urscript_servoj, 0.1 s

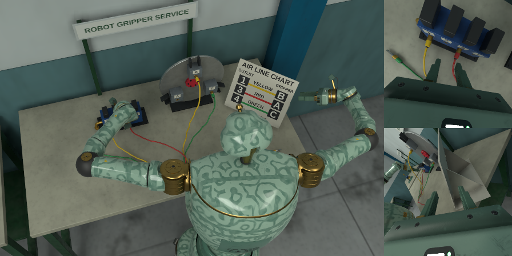R joints 78 67 -88 64 -41 83 -92, 541 -379 179, 30 88 -36, 74 -45 -50, 50. L joints 80 81 -85 110 89 -80 81, 469 456 117, 33 13 -94, 39 -92 1, 36. Torso joints 325. Base. Camera -507 252 1647, 52 -6 -85, -7 -100 3
servoj([1.3686, 1.1776, -1.5275, 1.1257, -0.7160, 1.4494, -1.6051]) # right
rq_move(140) # right
servoj([1.4036, 1.4136, -1.4788, 1.9286, 1.5548, -1.4028, 1.4117]) # left
rq_move(172) # left
set_torso([0.325])
set_base([0.000, 0.000, 0.0000])

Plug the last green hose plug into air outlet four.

servoj([1.3782, 1.4699, -1.4889, 1.9432, 1.5338, -1.4442, 1.6422]) # left
set_base([0.000, 0.000, 0.0002])
